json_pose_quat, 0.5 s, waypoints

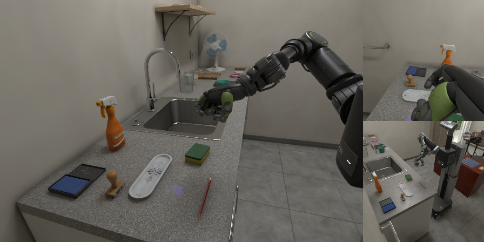R 464 34 221, 21 64 -74, 97 -21 9, 15, tips 18 29 97, 20 72 98, 6 50 70, -12 46 63, -26 44 58. Camera 359 536 449, 31 -86 -41, -95 -32 -5
{"arm": {"position": [0.464, 0.034, 0.221], "rotation": [0.195, -0.715, -0.597, -0.306], "gripper": 0.015, "thumb": [0.018, 0.029, 0.097], "index": [0.020, 0.072, 0.098], "middle": [0.006, 0.050, 0.070], "ring": [-0.012, 0.046, 0.063], "little": [-0.026, 0.044, 0.058]}}

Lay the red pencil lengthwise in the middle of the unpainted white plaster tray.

{"arm": {"position": [0.461, 0.079, 0.102], "rotation": [0.085, -0.701, -0.682, -0.191], "gripper": 0.009, "thumb": [0.019, 0.034, 0.096], "index": [0.021, 0.064, 0.096], "little": [-0.026, 0.045, 0.058]}}
